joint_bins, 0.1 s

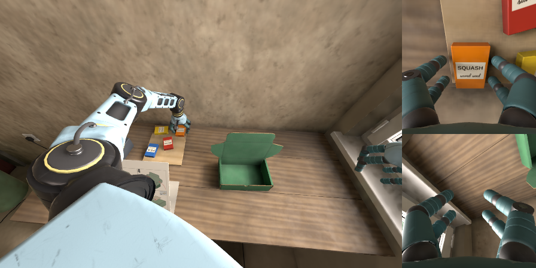R joints 98 41 -96 84 88 -80 -50, 585 -206 310, 21 2 -98, -6 100 1, 44, tips 19 -30 131, 19 30 131, -19 30 131, -19 -30 131. L joints 71 54 -115 48 110 -50 -64, 492 527 34, 5 4 -100, -59 81 0, 65, tips 19 41 131, 19 -41 131, -19 -41 131, -19 41 131. Torso joints 809. Base. Head 40 50. Camera 114 51 705, 49 41 -77, 64 -77 0

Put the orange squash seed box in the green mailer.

128 128 128 128 128 128 128 101 128 128 128 128 128 128 128 128 128 128 128 128 128 128 128 128 128 128 128 149 128 128 128 128 128 128 128 128 128 128 128 128 128 128 128 128 128 128
